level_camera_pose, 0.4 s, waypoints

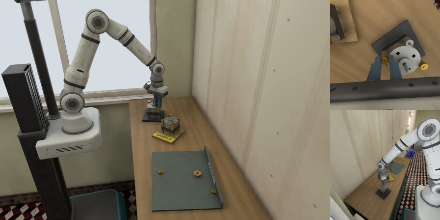R -43 637 1233, 1 100 0, -83 1 56, 16. Camera 735, 0 48 88, 100 1 0
R489659558501600500417501556016

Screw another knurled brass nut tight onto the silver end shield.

R489660558500600500498500600012
